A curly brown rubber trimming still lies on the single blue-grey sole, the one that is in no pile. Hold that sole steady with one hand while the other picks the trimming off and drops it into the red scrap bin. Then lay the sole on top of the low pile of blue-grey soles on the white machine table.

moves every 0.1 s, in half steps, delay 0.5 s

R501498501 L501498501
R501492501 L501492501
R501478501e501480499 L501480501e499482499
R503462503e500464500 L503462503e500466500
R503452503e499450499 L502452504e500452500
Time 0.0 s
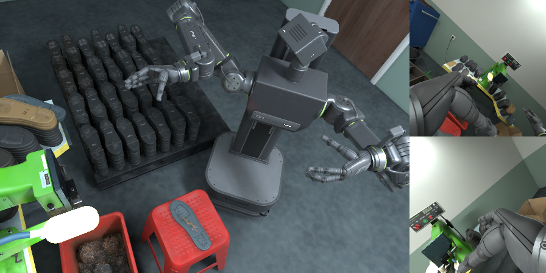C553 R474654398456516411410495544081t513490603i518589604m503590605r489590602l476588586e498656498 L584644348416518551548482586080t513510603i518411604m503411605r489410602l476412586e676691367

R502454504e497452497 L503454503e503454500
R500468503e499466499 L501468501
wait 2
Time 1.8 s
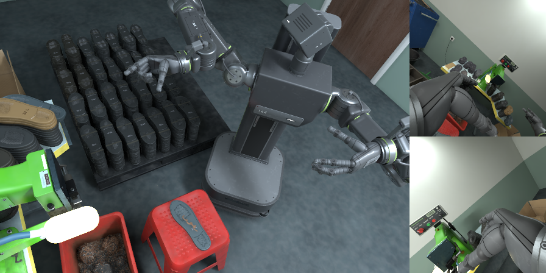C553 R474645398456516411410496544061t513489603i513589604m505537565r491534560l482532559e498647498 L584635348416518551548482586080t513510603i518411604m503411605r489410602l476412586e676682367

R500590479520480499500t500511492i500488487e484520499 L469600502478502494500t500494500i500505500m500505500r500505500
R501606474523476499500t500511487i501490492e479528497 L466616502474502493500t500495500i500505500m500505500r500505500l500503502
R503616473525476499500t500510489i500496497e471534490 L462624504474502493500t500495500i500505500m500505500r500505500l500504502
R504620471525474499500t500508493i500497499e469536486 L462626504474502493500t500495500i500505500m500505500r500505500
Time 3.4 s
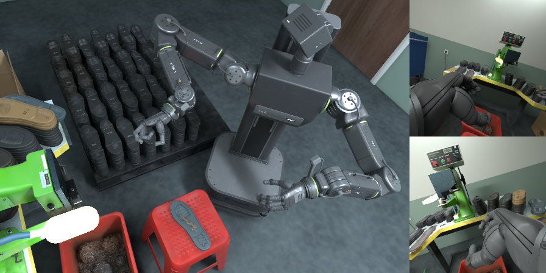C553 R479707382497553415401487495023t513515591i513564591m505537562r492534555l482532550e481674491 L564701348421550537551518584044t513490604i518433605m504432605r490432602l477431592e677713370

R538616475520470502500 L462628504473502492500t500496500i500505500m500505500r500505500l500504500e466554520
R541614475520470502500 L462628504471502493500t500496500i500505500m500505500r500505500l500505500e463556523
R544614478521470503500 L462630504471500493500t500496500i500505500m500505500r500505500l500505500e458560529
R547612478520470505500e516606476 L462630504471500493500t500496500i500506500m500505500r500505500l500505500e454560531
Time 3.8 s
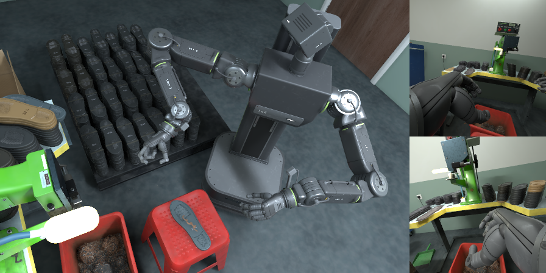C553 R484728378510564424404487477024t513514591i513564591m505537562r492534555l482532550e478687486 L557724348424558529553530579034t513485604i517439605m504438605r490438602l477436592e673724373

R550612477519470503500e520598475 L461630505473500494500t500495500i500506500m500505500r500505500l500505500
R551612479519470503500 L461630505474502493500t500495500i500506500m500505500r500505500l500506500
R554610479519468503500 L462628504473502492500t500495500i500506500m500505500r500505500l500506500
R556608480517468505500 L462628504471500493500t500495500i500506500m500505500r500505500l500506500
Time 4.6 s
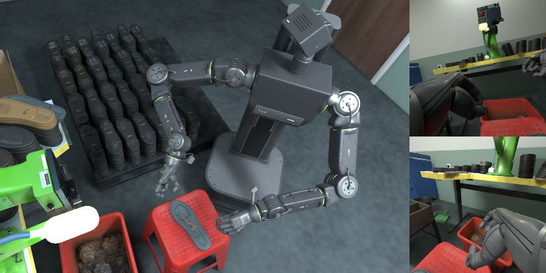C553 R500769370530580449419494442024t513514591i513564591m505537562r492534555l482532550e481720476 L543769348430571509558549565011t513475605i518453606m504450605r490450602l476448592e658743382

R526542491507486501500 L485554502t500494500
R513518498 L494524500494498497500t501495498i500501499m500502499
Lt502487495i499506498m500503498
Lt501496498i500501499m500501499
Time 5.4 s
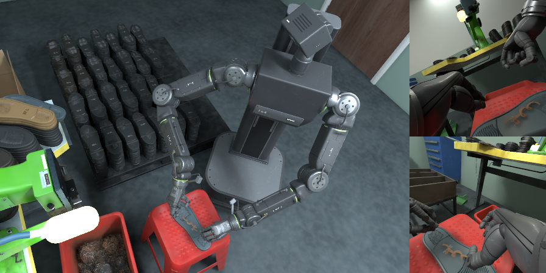C553 R512793366539586468436500424024t513514591i513564591m505537562r492534555l482532550e488734467 L534798348434575494562559552000t512467604i517460605m504459605r490458602l477456592e639751393

hold
hold
hold
R501496501 L501496501
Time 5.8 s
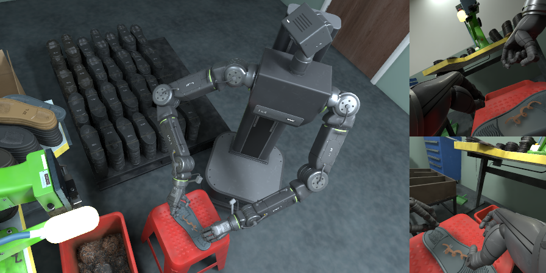C553 R512793366539586468435501424024t513514591i513564591m505537562r492534555l482532550e488734467 L534798348434575494562558552000t512466605i518458605m504459605r490458602l477456592e639751392

hold
hold
R501498501
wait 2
L503516503
L502544504
L500564506
L500568506
L500554506500498500500
L502534504
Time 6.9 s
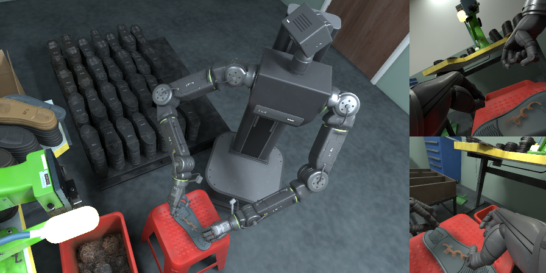C553 R513792366539586468435500424024t513514591i513564591m505537562r492534555l482532550e488734467 L534798348434575494562558552000t512466605i518458605m504459605r490458602l477456592e639751392

L501516501
hold
hold
Lt501493497i499505498m500502499r500501499
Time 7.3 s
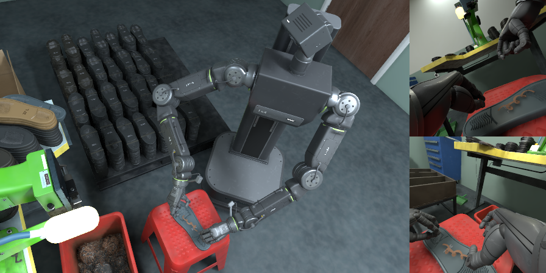C553 R512792366539586468435501424024t513514591i513564591m505537562r492534555l482532550e488734467 L534808349434575494562559552000t512466605i518458605m504459605r490458602l477456592e630751395

hold
hold
L501500501
Lr500501500
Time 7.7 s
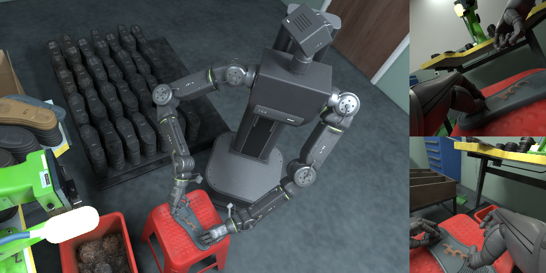C553 R513792366539586468435500424024t513514591i513564591m505537562r492534555l482532550e488734467 L534812349434575494561559553000t513465604i518458606m504459605r490458602l477456592e627750397

L501502501r500501500
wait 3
R521528492 Lt501496499i500503499m500501500r500501500
R539558484499498501500 Lr500500501
R554586476e549564466 Lr500501500
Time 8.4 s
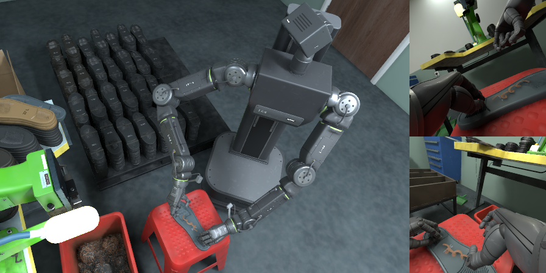C553 R513792366539586468435500424024t513514591i513564591m505537562r492534555l482532550e488734467 L534812349434575493561559553000t512465604i517458605m503459605r490458602l477456592e627750397

R554590476500498503500 Lt501493498i499505498
R541586481 L503504503
R528572490
R514552496 L503502503
R507532498
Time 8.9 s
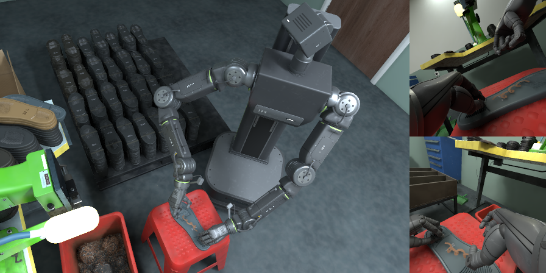C553 R517800364539586468436500423024t513514591i513564591m505537562r492534555l482532550e492740465 L534812349434575493561559553000t512465604i518458606m503459605r490458602l477456592e627750397

hold
R500504500
hold
hold
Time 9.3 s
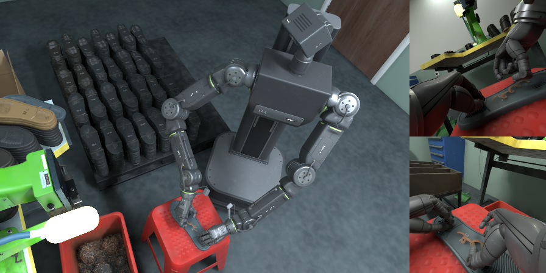C553 R523813362538587468437500423024t513514591i513564591m505537562r492534555l482532550e500748460 L534812349434575493561559553000t512465604i517458605m503459605r490458602l477456592e627750397

hold
Rt500503500i500498500 L501502501
Rt500505500i500495500
hold
Ri500495500
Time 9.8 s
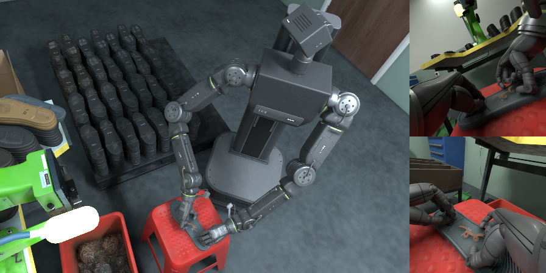C553 R523815361538587468436500423024t514514590i513564591m505537562r492534555l482532550e501749460 L534812349434575493561559553000t512465604i517458605m503459605r489457602l477456592e627750397

Ri500496500
Rt500501500i500496500
Rt500503500i500496500
Rt501504500i501496500m500500501
Rt501504500i501495500
Rt500504500i500495500
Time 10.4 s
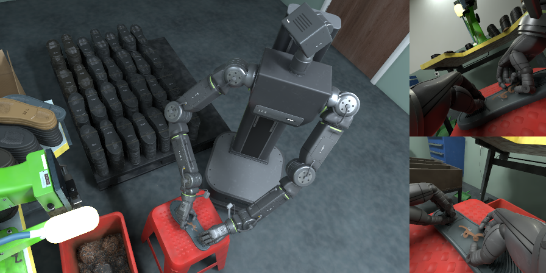C553 R523816361538587468436500423016t514519590i514558591m505537562r492534555l482532550e501749460 L534812349434575493561559553000t512465604i517458605m503459605r489458602l477456592e627750397

Rt500503500i500496500
Rt500503500i500495500
Rt500503500i500495500
Rt500503500i501495500
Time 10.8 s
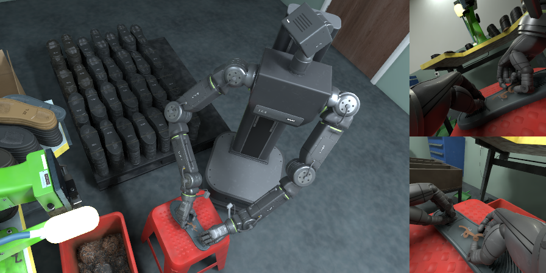C553 R523816361538587468436500423011t514521591i515554591m505537562r492534555l482532550e501749460 L534812349434575493561559553000t512465604i517458605m503459605r489458602l477456592e627750397

Rt500499500i500499500
Rt500502498i500497498m500500499r500500499l500501499
Rt500504498i500496497m500500497r500500497l501500498
R501500501t501505498i501495498l501500498
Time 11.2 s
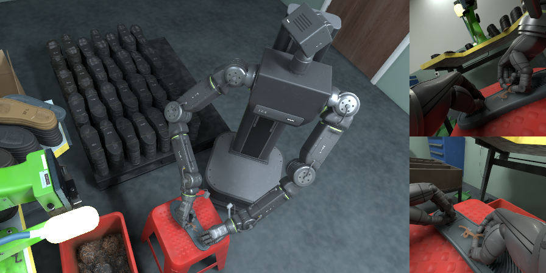C553 R523816361538587468436500423005t515525591i515549592m505537563r492534555l482532550e501749460 L534812349434575493561559553000t512465604i517458605m503459605r489458602l477456592e627750397

Rm500500497l501500498
Rm500500497r500500498l501500498
Rt500505498r500500498l500500498
Rm500500497r500500498l500500498
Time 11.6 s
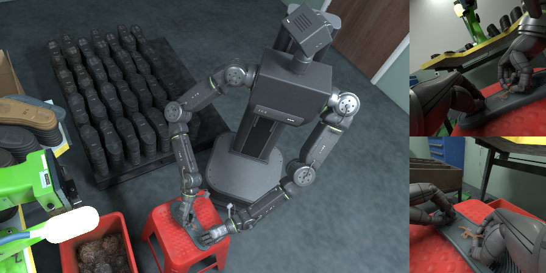C553 R523816361538587468436500423004t515525590i515547592m505537561r492534554l482533549e501749460 L534812349434575493561559553000t512465604i517458605m503459605r489458602l477456592e627750397

R503498500
R503486500m500500498r500501498l500501498
R500470500
R494446500
R484432499
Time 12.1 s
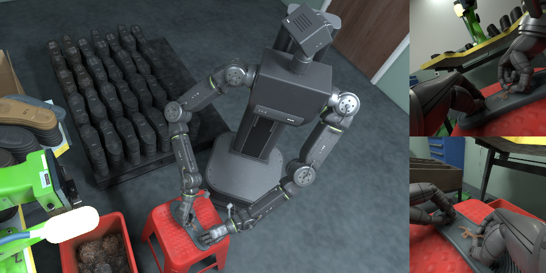C553 R523816361538587468436500423004t515526591i516547592m505537557r492534551l482533546e501749460 L534812349434575493561559553000t512465604i517458605m503459605r489458602l477456592e627750397

R463434496497504503500i501496497m500501499r500501499l500501499
R436448496493510505500
R410468495489516509500
R392482495488520511500e485484516
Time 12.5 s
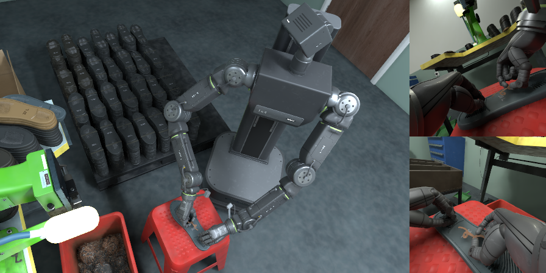C553 R523810361538587468436500423003t515526591i516547592m505537555r492535549l482534544e499747461 L534812349434575493561559553000t512465604i517458605m503459605r489458602l477456592e627750397

R381490495487522512500e489488512
R375492493488522513500
R374492494488524513500
R374494494488524513500
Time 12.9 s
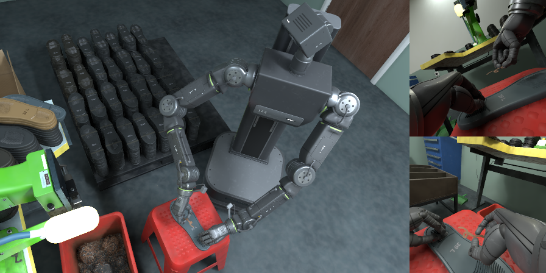C553 R513802361534587464433496426004t515526591i516547592m505538554r492535548l482535543e495743463 L534812349434575493561559553000t512465604i517458605m503459605r489458602l477456592e627750397

R374494494487524512500
R375494493485522514500
R375494493485524514500
R375494493487524515500e515514468
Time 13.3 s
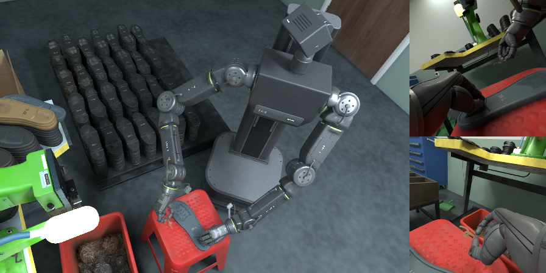C553 R492800359523586454425486436003t515526590i516546591m505538554r492535548l482535543e493741465 L534812349434575493561559553000t512465604i517458605m503459605r489458602l477456592e627750397

R373492491488524513500e519514455
R373492491488524513500e524514443
R375492493487524512500e534516429
R382492494488522513500e542514411
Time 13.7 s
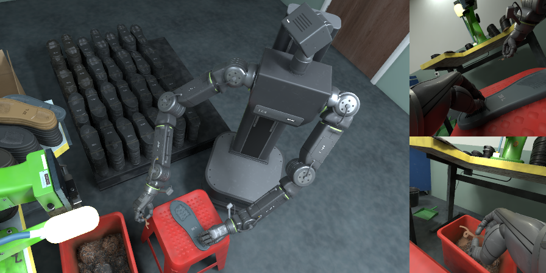C553 R469799358510583445418475448003t515526590i516546591m505538554r492535548l482535543e495742463 L534812349434575493561559553000t512465604i517458605m503459605r489458602l477456592e627750397

R408494495491518510500e542506408
R432498498493516507500e539498411
R446498500496514507500
R470502497496508504500
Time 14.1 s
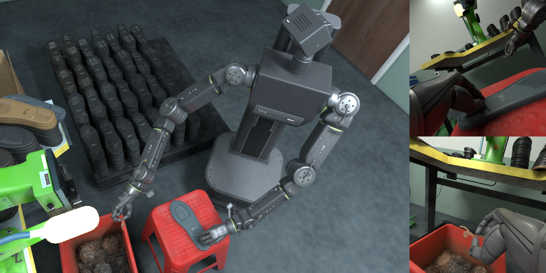C553 R446798356496578438414466462003t515526590i516546591m505538554r492535548l482535543e498744455 L534812349434575493561559553000t512465604i517458605m503459605r489458602l477456592e627750397

R494506495499504501500t501505498i500496498
hold
hold
hold
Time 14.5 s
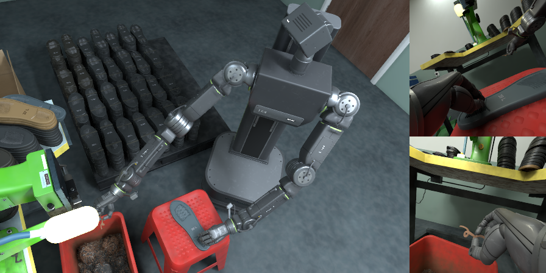C553 R430797355486575435413459472003t515526590i516546591m505538554r492535548l482535543e504744440 L534812349434575493561559553000t512465604i517458605m503459605r489458602l477456592e627750397

hold
hold
hold
R503496503
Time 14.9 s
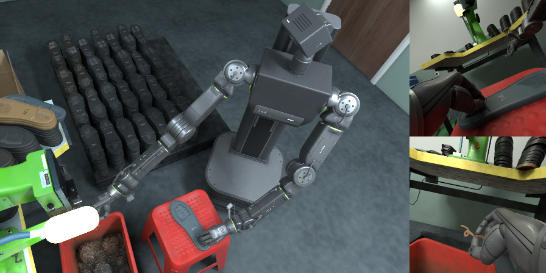C553 R429798355485574435413459473003t515526590i516546591m505538554r492535548l482535543e505741433 L534812349434575493561559553000t512465604i517458605m503459605r489458602l477456592e627750397

hold
hold
hold
hold
Rt501504500i500498501m500499501
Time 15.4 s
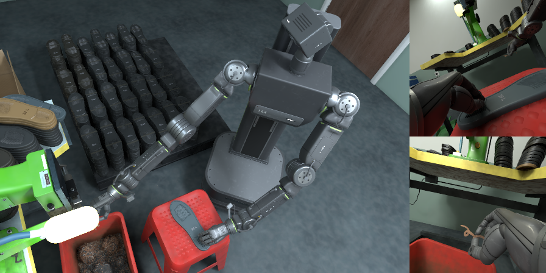C553 R429798354485574435413459474003t515526590i516546591m505538554r492535548l482535543e505741433 L534812349434575493561559553000t512465604i517458605m503459605r489458602l477456592e627750397

Rt502498506i498508509m500497510r500498504l500499501
Rt498483513i499524514m499508535r499497525l503495512
Rt499467512i502538510m498533547r497519549l501502534
Rt498468507i503532503m498553538r495549548l497529545
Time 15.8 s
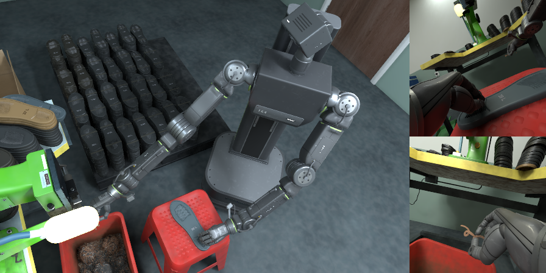C553 R429798355484574435413459474003t515526590i516546591m505538554r492535548l482535543e505742434 L534812349434575493561559553000t512465604i517458605m503459605r489458602l477456592e627750397

Rt499479500r498557527l493554531
Rt498490499i502506499m500523502r500539505l494550508
Ri501502499m500509499r502513498
Rr501505499l499510495
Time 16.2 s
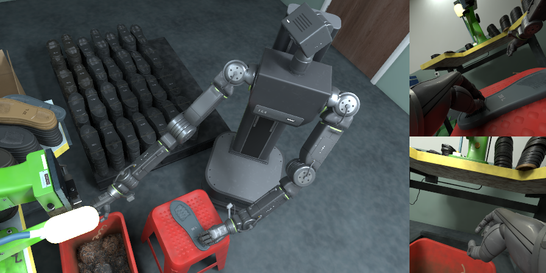C553 R429798355484574435413459474033t515511603i514570606m504543589r491532575l483528558e505742434 L534812349434575493561559553000t512465604i517458605m503459605r489458602l477456592e627750397

hold
hold
R502494504t500502501i500501500m500498500r500498500l499502499 L503500503
R513490504503500500500r500498500 L504492501t501499500i500499501m500496501r500496501l498495501
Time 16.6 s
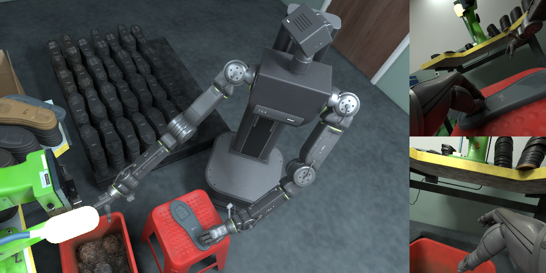C553 R429798355484574435413459474081t513490603i517588604m503587605r489588602l477583589e505742434 L534812349434575493561559553000t512465604i517458605m503459605r489458602l477456592e627750397

R534492504503498500500 L507480501t500520503i501479503m499479504r498481504l496481502
R555498501505496497500 L508468500t500540500i501463501m499463502r499459502l498463497
R575502503505494494500 L518460500t501543498i500462499m500462500r500458498l501463493
R598502504508492494500e470504581 L535454499t501539494i500472496r502472496
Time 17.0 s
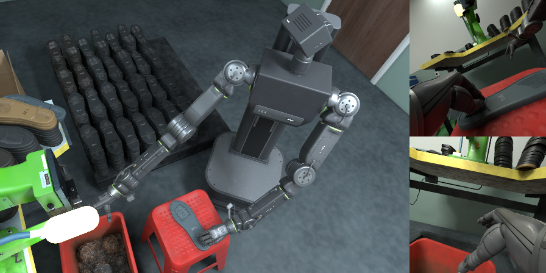C553 R429798355484574435413459474081t513490603i517586605m503589605r490590602l477585587e505742434 L534812349434575493561559553000t512465604i517458605m503459605r489458602l477456592e627750397

R619504508512488492500e475502579 L555452501500498500500t500531492m501485497
R632504508514488491500e481500569 L569450500500494503500t499512496l501496498
R635502508514488491500e490500553 L581456503500488503500t499498500
R635500508514488491500 L587462502500486503500t500494502l500498499
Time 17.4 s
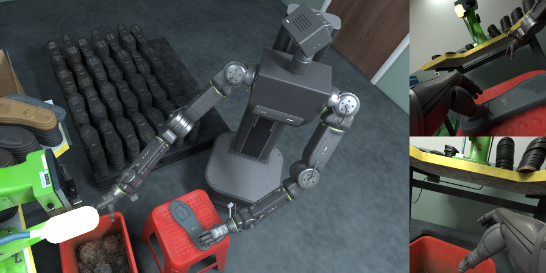C553 R436797355486576437413460472081t513492604i517587605m503588605r490588602l476586587e502746447 L535807348434575493561558553053t513491607i518424608m502425608r488421605l474422591e634752395

R634500507514488491500 L589466502500484500500t500494502
R632500505514488491500 L589468502500486500500
R631498504515488492500 L588470504500486500500
R632498505514488494500e513512504 L589470502499486501500
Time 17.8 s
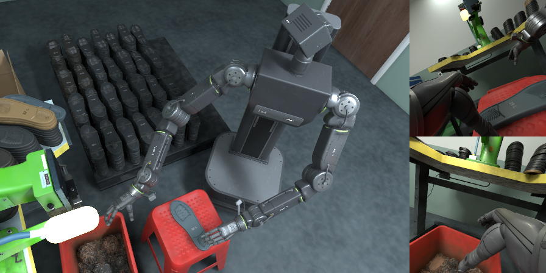C553 R457798356493581442413467464081t513492604i517587605m503588605r490588602l476586587e499747459 L546800348434575491560558555080t513516601i518412605m503411606r490410602l477413586e651756396

R632498505514488494500e515514498 L588470504499486501500
R632498505512488492500e519518493 L588470504499486501500
R628498504514490491500e528522487 L587472502500488500500
R626498503512490492500e532524483 L581474503501488501500
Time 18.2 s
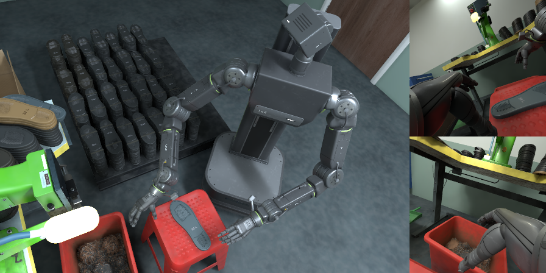C553 R481799358501586449414475456081t513492604i517587605m503588605r490588602l476586587e500748464 L561794348436575486555558560080t513510603i518412605m503410605r490410602l477412586e665759404

R618498503512490492500 L572476503501490501500
R606500504511490494500 L564478504500490500500
R581498503510492495500 L550484502500492500500
R547498502 L528490501
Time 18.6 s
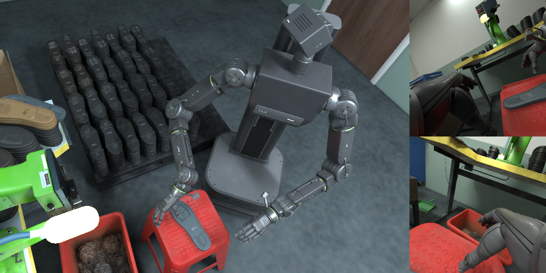C553 R504800359508590456416483449081t513492604i517587605m503588605r490588602l476586587e503751464 L576789349437575480549558564080t513510603i518412605m503410605r490410602l477412586e677760412

hold
hold
hold
hold
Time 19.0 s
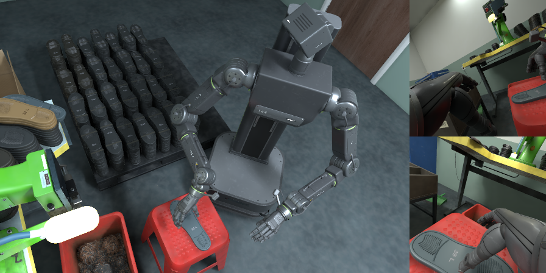C553 R523800360513592463418489444081t513492604i517587605m503588605r490588602l476586587e509755461 L587785349438575477546558567080t513510603i518412605m503410605r490410602l477412586e686759417

hold
R500500500
R499502501
hold
R499500501
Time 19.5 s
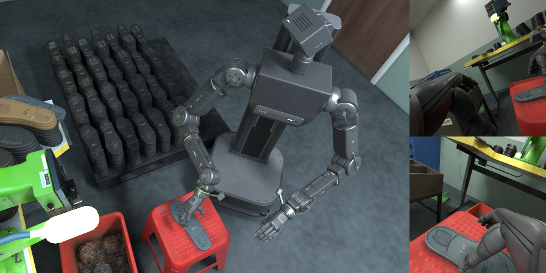C553 R525800360514592464418490443081t513492604i517587605m503588605r490588602l476586587e510756460 L589785349438575476545558568080t513510603i518412605m503410605r490410602l477412586e687758418

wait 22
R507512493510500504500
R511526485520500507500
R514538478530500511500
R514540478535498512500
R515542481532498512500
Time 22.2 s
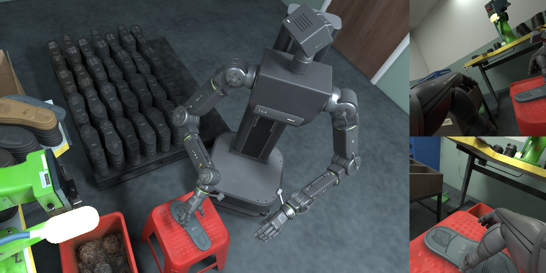C553 R525800360514592464418490443081t513492604i517587605m503588605r490588602l476586587e510756460 L589785349438575476545558568080t513510603i518412605m503410605r490410602l477412586e687758418

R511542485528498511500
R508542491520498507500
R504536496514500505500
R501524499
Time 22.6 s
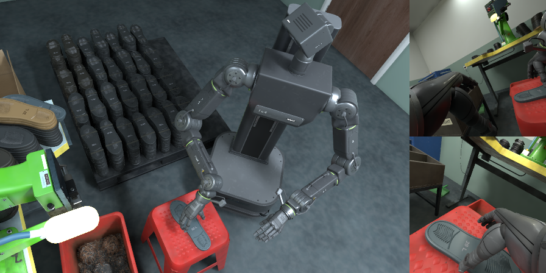C553 R526806358509597478419495442081t513492604i517587605m503588605r490588602l476586587e514757452 L589785349438575476545558568080t513510603i518412605m503410605r490410602l477412586e687758418

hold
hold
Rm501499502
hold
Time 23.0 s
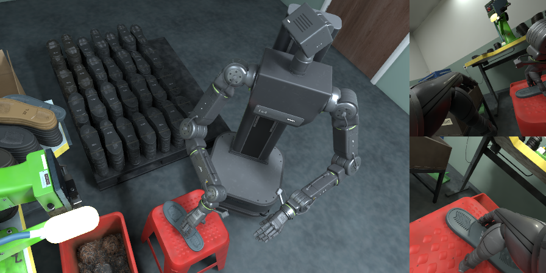C553 R528812356504600492420498440081t513492604i517587605m503588604r490588602l476586587e519757444 L589785349438575476545558568080t513510603i518412605m503410605r490410602l477412586e687758418

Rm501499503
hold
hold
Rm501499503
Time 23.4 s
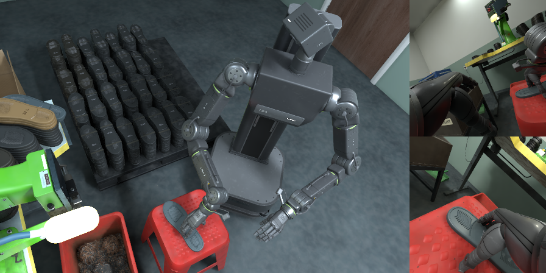C553 R528813355501600492419496441081t513492604i517587605m503588604r490588602l476586587e520757443 L589785349438575476545558568080t513510603i518412605m503410605r490410602l477412586e687758418

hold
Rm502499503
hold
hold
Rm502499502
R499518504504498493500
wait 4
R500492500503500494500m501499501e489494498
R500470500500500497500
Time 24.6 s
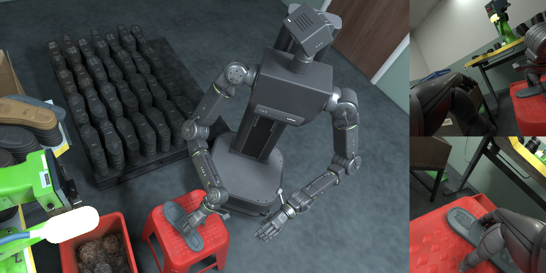C553 R528813356500600492420496441081t513492604i517587605m503588606r490588602l476586587e520757444 L589785349438575476545558568080t513510603i518412605m503410605r490410602l477412586e687758418

R501458499
R499456501
R486472501498500496500m499501499
R470488497497500495500
R460496497495500493500
R459500498494498495500
